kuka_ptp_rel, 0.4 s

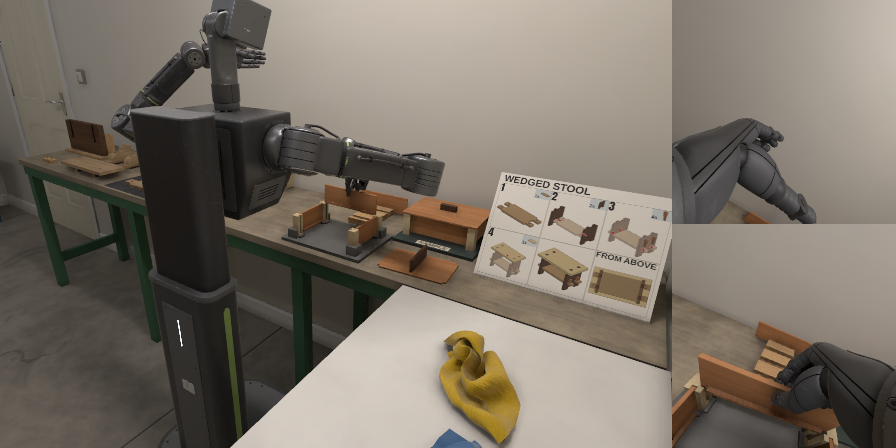R joints 70 45 -83 125 36 -76 98, 490 -79 145, 6 30 -95, 99 -17 1, 3, tips 12 31 105, 19 45 106, 4 48 106, -8 34 56, -18 33 50. L joints 36 81 12 126 92 -49 105, 436 251 564, 38 -92 -9, -92 -39 1, 81, tips 13 10 103, 18 -89 104, 3 -89 105, -11 -90 102, -24 -88 86. Torso joints 723. Base. Camera -702 -812 617, 77 51 -39, 55 -83 0

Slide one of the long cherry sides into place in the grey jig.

R: PTP_REL {A1 1.94, A2 0.14, A3 -3.41, A4 -0.32, A5 -0.29, A6 1.61, A7 2.48}
R: GRIP(0.0)
L: PTP_REL {A1 -0.12, A2 -0.12, A3 0.12, A4 0.05, A5 -0.10, A6 -0.07, A7 0.01}
